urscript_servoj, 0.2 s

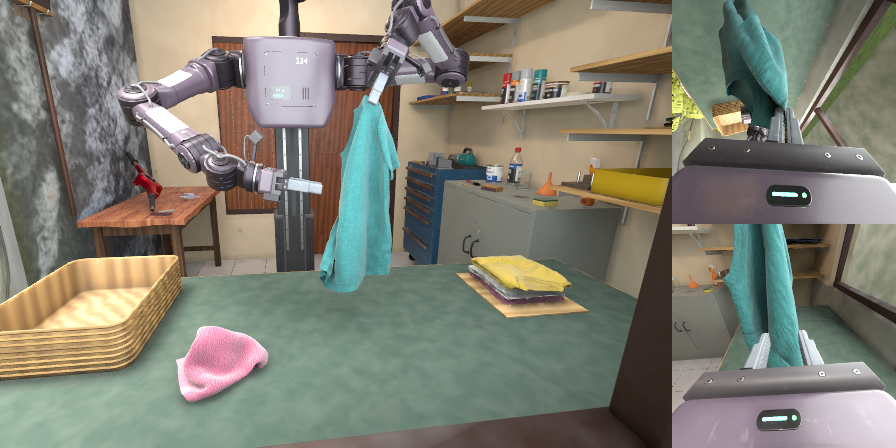R joints 60 38 -90 81 -9 38 -129, 536 45 327, 6 98 -17, 100 -5 6, 41. L joints 86 64 -63 116 -75 3 54, 522 172 514, 43 -42 -80, 90 11 42, 3. Torso joints 936. Base. Camera 1298 -14 453, -95 13 -27, 13 99 0
servoj([1.0462, 0.6601, -1.5664, 1.4204, -0.1535, 0.6601, -2.2580]) # right
rq_move(161) # right
servoj([1.4931, 1.1167, -1.0947, 2.0258, -1.3098, 0.0556, 0.9443]) # left
rq_move(249) # left
set_torso([0.936])
set_base([0.000, 0.000, 0.0000])

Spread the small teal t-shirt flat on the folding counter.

servoj([1.0484, 0.6906, -1.5662, 1.4345, -0.1561, 0.6775, -2.2595]) # right
rq_move(244) # left
set_base([0.000, 0.000, -0.0001])
